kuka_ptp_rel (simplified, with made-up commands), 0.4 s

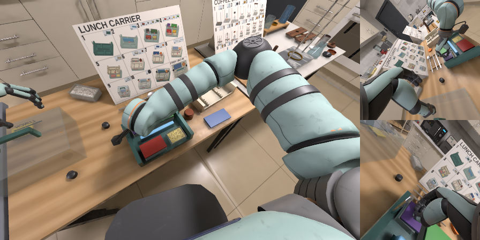R joints 98 32 -91 116 69 -90 128, 444 44 59, -1 3 -100, 97 25 0, 1, tips 13 34 102, 18 45 102, 3 50 102. L joints 87 105 -71 125 126 -54 3, 448 277 213, 0 0 -100, -67 74 0, 57, tips 13 -4 105, 18 -74 105, 4 -74 105. Torso joints 170. Base. Camera 176 -21 509, 47 -19 -86, -28 -96 6

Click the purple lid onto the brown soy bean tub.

R: PTP_REL {A1 -0.18, A2 -0.01, A3 -0.14, A4 0.21, A5 -0.30, A6 -0.15, A7 0.31}
R: GRIP(1.4)
R: SET_thumb({thumb_x -1.0, thumb_y -6.2, thumb_z 2.4})
R: SET_index({index_x -0.3, index_y 3.5, index_z 1.4})
R: SET_middle({middle_x 0.1, middle_y 1.1, middle_z 0.4})
L: PTP_REL {A1 0.05, A2 0.16, A3 0.05, A4 0.23, A5 -0.05, A6 0.01, A7 0.14}
L: GRIP(56.6)
